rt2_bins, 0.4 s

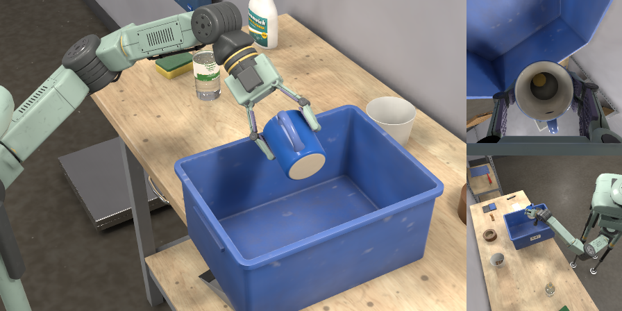R 325 -629 1161, -48 -66 -58, 41 -75 51, 78. Camera -632 -826 1907, 74 24 -62, 27 -96 -4

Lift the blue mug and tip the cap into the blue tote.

0 104 87 120 129 171 160 110
